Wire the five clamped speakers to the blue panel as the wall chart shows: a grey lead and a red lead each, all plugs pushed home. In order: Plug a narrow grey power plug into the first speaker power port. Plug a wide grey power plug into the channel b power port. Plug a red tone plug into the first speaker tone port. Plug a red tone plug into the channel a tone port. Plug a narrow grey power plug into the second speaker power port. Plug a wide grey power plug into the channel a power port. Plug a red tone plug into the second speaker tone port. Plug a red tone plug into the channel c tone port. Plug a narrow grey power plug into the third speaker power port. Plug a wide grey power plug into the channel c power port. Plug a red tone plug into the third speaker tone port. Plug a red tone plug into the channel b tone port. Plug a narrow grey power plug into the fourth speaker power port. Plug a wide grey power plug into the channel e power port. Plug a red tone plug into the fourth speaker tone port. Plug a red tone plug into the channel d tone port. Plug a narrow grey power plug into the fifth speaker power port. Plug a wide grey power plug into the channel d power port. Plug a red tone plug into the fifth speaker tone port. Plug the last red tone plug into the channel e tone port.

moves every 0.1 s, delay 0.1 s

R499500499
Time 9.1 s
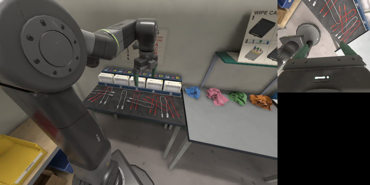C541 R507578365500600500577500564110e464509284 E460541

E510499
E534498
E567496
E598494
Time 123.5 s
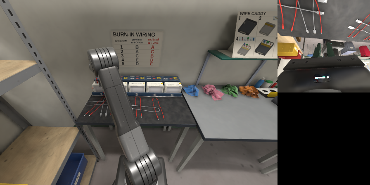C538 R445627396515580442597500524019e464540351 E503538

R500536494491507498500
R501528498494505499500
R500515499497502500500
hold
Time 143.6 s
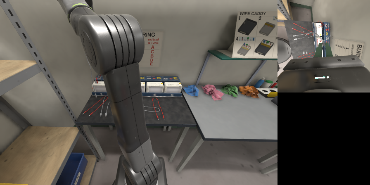C538 R433528410477586546498452588011e485513307 E503538

hold
hold
hold
hold
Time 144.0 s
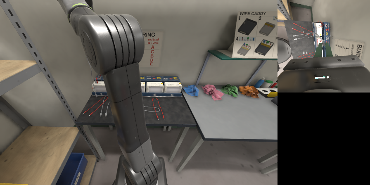C538 R433528410477586546498452588011e485513307 E503538

hold
hold
hold
hold
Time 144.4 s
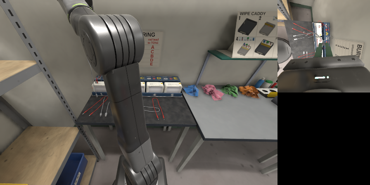C538 R433528410477586546498452588011e485513307 E503538

hold
hold
hold
hold
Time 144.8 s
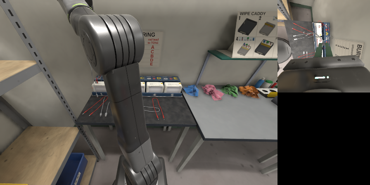C538 R433528410477586546498452588011e485513307 E503538

hold
hold
hold
R502499497500501501500
R508498488499505502500
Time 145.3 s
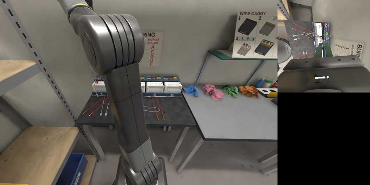C538 R433528410477586546498452588011e485513307 E503538

R515497477499509503500
R521497468499513505500
R524499463498516506500
R525501461497517506500
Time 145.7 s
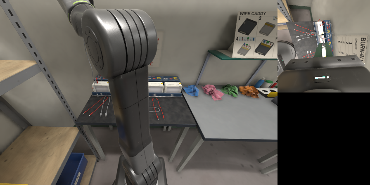C538 R439527402479585548511454588011e492510298 E503538

R523505461497516506500
R523513463496516507500
R521522466495516507500
R517534475494513507500
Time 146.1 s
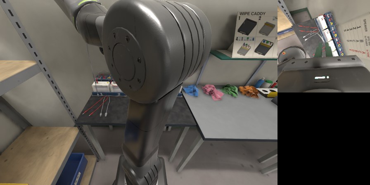C538 R449530385483585549538460583011e505509283 E503538

R512545484494511508500
R509550496495510508500
R507550507495509507500
R509547518496510507500
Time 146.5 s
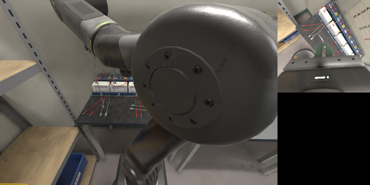C538 R454549378481587545557472577011e513511274 E503538

R512544525497511508500
R515539531499513508500
R517535535501515507500
R518532538502516507500
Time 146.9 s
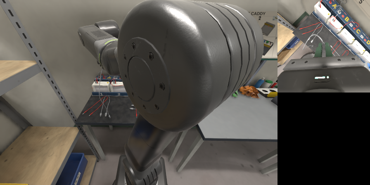C538 R459568388479587545572483568011e508510277 E503538

R519529540503516506500
R519528542504517506500
R519527542504517505500
R519527542505517504500
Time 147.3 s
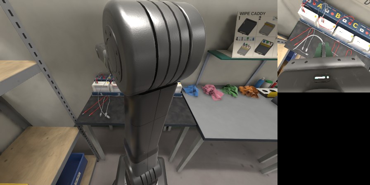C538 R467582405482583552588489547011e501509288 E503538

R519527542505517504500
R518528542505517504500
R518529542506516504500
R518531540506515503500
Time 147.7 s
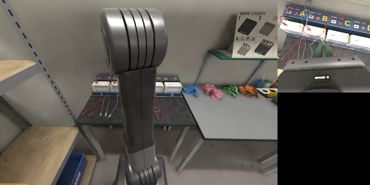C538 R476595423491579561597493522011e495511305 E503538

R517532537506514503500
R514533531505511503500
R511532524504508502500
R507527516503504502500
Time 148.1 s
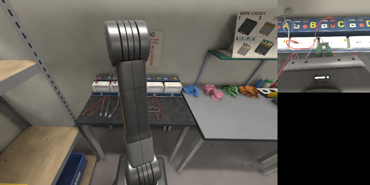C538 R483610439501574567600498502011e491516323 E503538

R503521509502501502500
R501510504
hold
R501499499
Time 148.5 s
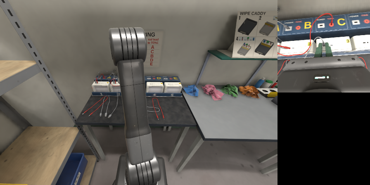C538 R485619444502573569600500498011e490520332 E503538

hold
hold
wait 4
R500502499
R499504499500501501500
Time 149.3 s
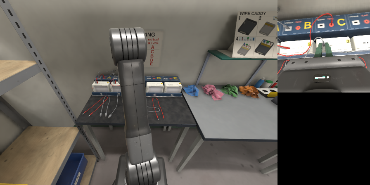C538 R485619444502572569600500498011e491520332 E503538

R500505499
R500505499500500500500
R500505499
R500506499
